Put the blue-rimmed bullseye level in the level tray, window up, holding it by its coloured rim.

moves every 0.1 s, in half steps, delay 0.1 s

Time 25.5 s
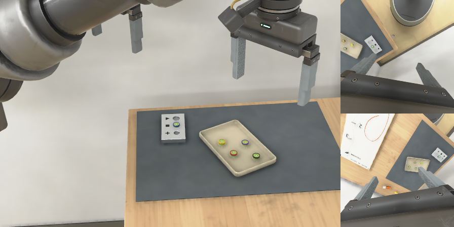C536 R533610424500600500426500567110e512527367 L466624492500600500426500567110e412526514

hold
R500504500 L500504500
R500518500e500518500 L500518500e500518500
R500536500e500536500 L500536500e500536500
R500550500e502548501 L500550500e502548501
R500552500e502546501 L499550502e501548502
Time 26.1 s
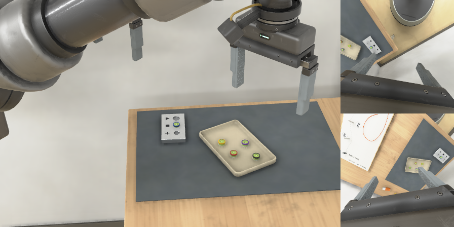C536 R533616424500600500426500567110e512531367 L466629492500600500426500567110e412530514

R498548499e502546501 L499548502e501546502
R498540499e500542500 L498542499e500542500
R499534502e498538499 L498536499e499538498
R500522500e496530501 L500522500e495528496
L500508500
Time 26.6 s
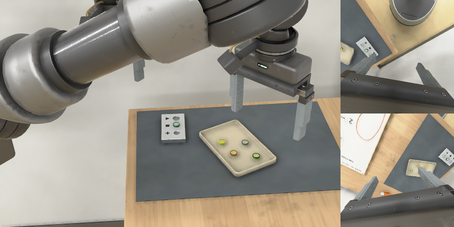C536 R533627424500600500426500567110e513542367 L466641492500600500426500567110e412542514

hold
hold
hold
hold
R492504512506488500495e497496497
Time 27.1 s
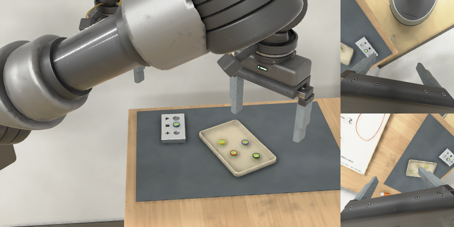C536 R533627424500600500426500567110e512544367 L466641492500600500426500567110e412544514

R482508526513474499482e493494494
R469512543515466498500
R461516557515466498477
R456520566515464498500
R452524572517464499485
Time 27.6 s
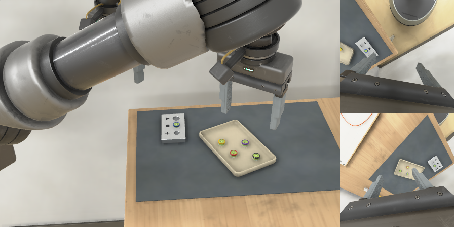C536 R526631434500599511412495546077e512544368 L466641492500600500426500567110e412544514

R450524571517466499500
R448526570517466499485
R448526570517464499500
R451528569517464499485
R451530569517464499500
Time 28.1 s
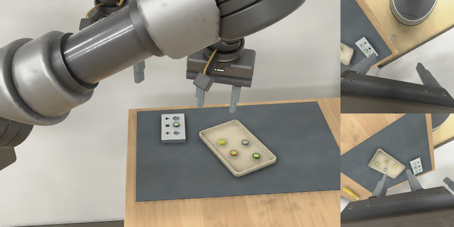C536 R513638453495597524401492514042e515546377 L466641492500600500426500567110e412544514

R451534569517466499493
R452536567519466499500
R452540565519464499500
R453544561517464499500e521542550
R459548555517466499500e520546547
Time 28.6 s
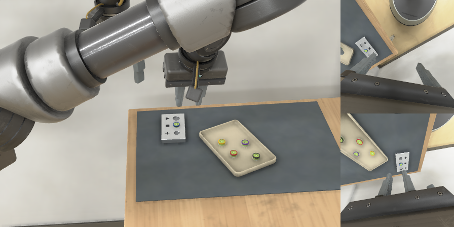C536 R500647470487592536402493481028e520551390 L466641492500600500426500567110e412544514

R469548541517464499500e520548533
R480540526517466499500
R490528512515472498500
R497516503511480499500
R498506501
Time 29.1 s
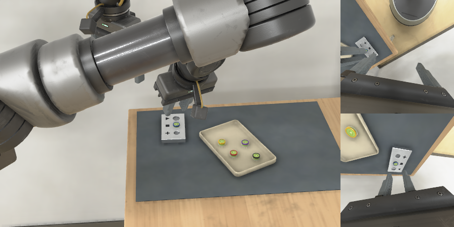C536 R494658478476587543413500452028e525563397 L466641492500600500426500567110e412544514

hold
hold
hold
hold
R501508496500498500500
R500516494
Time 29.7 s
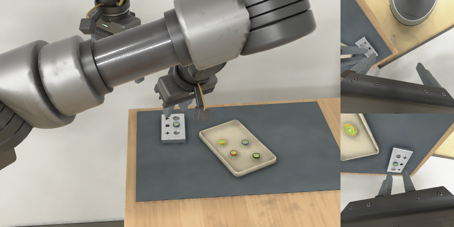C536 R494658478475587543413500451028e525564397 L466641492500600500426500567110e412544514

R500522494
R501524498
R500522500501500498500
R500518500
R500510500
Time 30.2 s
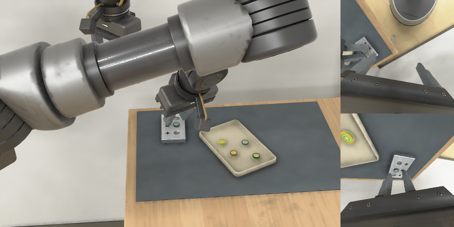C536 R494663478475587543413500450028e526567398 L466641492500600500426500567110e412544514

R500506500
hold
hold
R498502499500500500484
hold
hold
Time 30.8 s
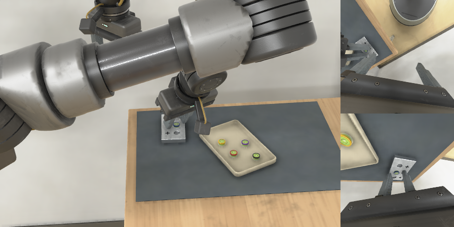C536 R494665478475587544413501450027e526568398 L466641492500600500426500567110e412544514

R500502500
hold
hold
R500502500500500500496
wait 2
R502498501
R502492501
R500484500
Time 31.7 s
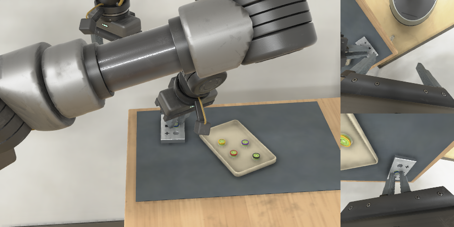C536 R494665477475587543413500450014e526568398 L466641492500600500426500567110e412544514

R500476500
R504468499
R516464496
R546466490
R579476485
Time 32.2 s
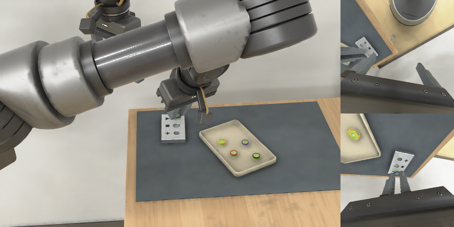C536 R496658477475587544413500450014e525563395 L466641492500600500426500567110e412544514

R597498480
R599518481
R575530486500502500500
R548528493e502508507
R522518496e499498510
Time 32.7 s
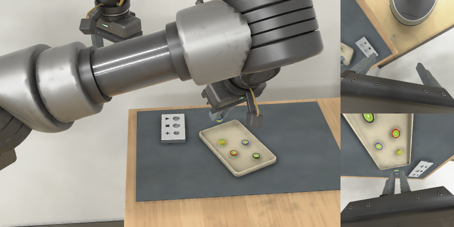C536 R518659473475586544413500450014e525565388 L466641492500600500426500567110e412544514

R507508498e500500508
Re501504502
hold
hold
R500500500
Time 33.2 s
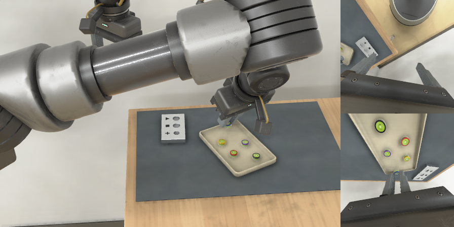C536 R521661472475587544413500451014e525565389 L466641492500600500426500567110e412544514

hold
R501504498
R503508497
R503514497
R501516498
R500514500
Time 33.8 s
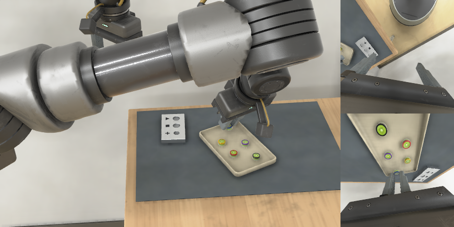C536 R522663472475586544413500450014e526566389 L466641492500600500426500567110e412544514

R499510502
R498508501
R498504499
hold
hold
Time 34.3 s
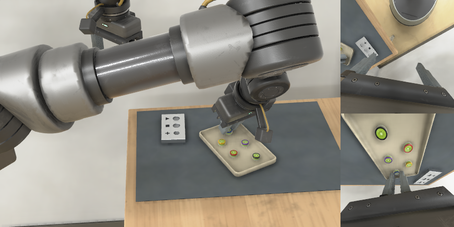C536 R522665472475586544413500451014e526568390 L466641492500600500426500567110e412544514

R500502500498500501510
R500502500498500501506
hold
hold
R498496499
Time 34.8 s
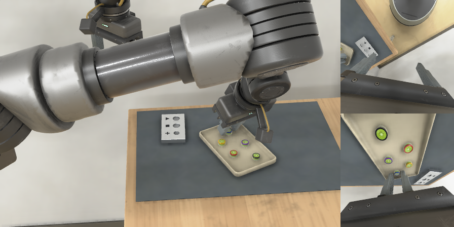C536 R522666472475587543413499451020e526568391 L466641492500600500426500567110e412544514

R498488499
R498476499
R497464497
R483450487500498500540
R467432472500498500540
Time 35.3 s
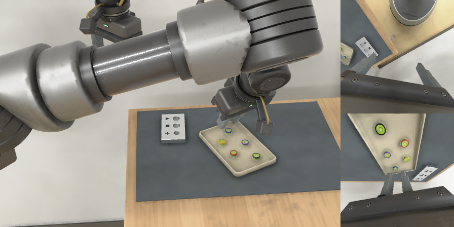C536 R521660471475587543413499451020e525565389 L466641492500600500426500567110e412544514

R453422460500500500540
R446426455500500500540
R455442462500500500540
R470462475500500500540
R485480487498500501530
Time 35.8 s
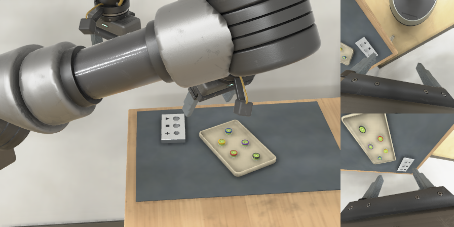C536 R510642461475586544413500450088e520556374 L465641492500600500426500567110e412544514

hold
hold
hold
hold
hold
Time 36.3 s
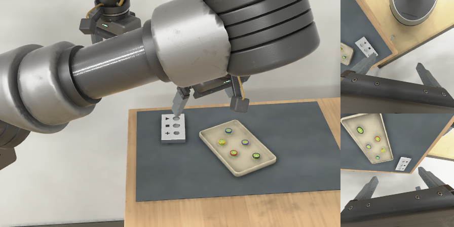C536 R508641460475587543413499450110e519555372 L466641492500600500426500567110e412544514

hold
hold
hold
hold
hold
